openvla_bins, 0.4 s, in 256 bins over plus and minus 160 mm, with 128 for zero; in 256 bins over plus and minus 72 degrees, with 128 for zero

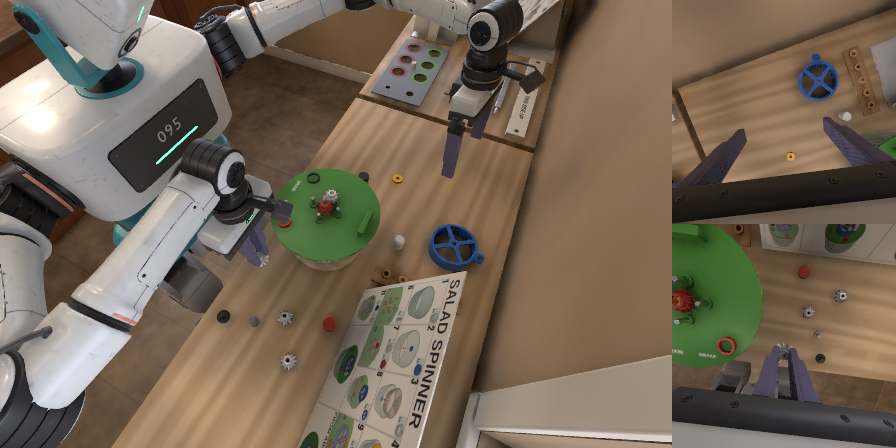R -151 59 645, 1 51 86, -45 77 -45, 16. L 275 -157 720, 12 57 81, -60 69 -40, 128. Base. Camera 745, -1 -51 -86

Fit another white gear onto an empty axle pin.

156 78 117 128 128 128 1 128 128 128 128 128 128 255 128 128 128
